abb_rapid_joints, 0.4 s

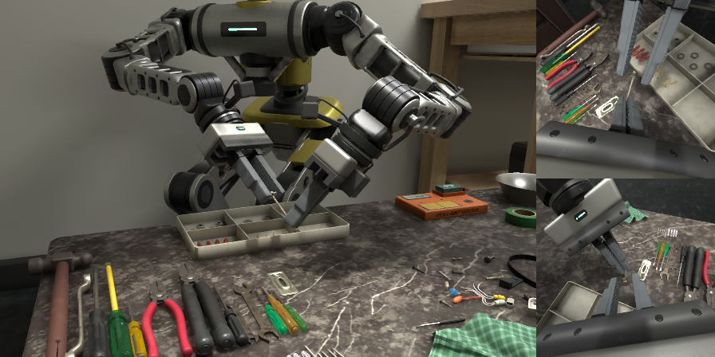R joints 74 -9 -88 60 -102 37 167, 497 255 526, 23 72 -66, 97 -21 11, 23. L joints 31 52 -23 86 86 -76 -86, 507 303 496, 29 -54 -79, -94 0 -34, 2. Torso joints 18. Camera 1112 553 739, -87 -42 -27, -44 90 0
T_ROB_R: MoveAbsJ [73.7,-9.1,-88.4,59.7,-102.2,36.6,166.6], vmax, fine, tool0;
T_ROB_R: g_MoveTo 23.3;
T_ROB_L: MoveAbsJ [31.2,52.0,-22.8,85.9,86.3,-76.4,-85.9], vmax, fine, tool0;
T_ROB_L: g_MoveTo 2.3;
Set_torso [18.4];

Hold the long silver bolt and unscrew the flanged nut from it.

T_ROB_R: MoveAbsJ [75.1,-9.1,-90.8,59.7,-99.9,35.1,135.4], vmax, fine, tool0;
T_ROB_R: g_MoveTo 0.3;
T_ROB_L: g_MoveTo 0.0;
